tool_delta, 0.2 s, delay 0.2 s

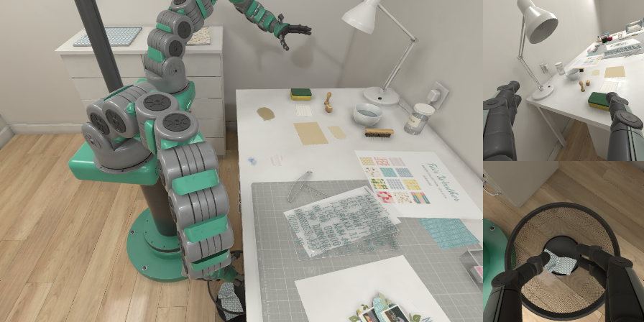R -11 1036 444, 38 88 27, 67 -6 -74, 39, tips 0 -29 145, 12 27 146, -12 28 146. L 282 436 1343, 62 14 -78, -76 37 -54, 126, tips 0 75 145, 12 -74 147, -12 -74 147. Camera 1387, 1 69 73, 100 -1 0

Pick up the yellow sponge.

R500500500500500500501t500499500i500501500m500500500 L500500500
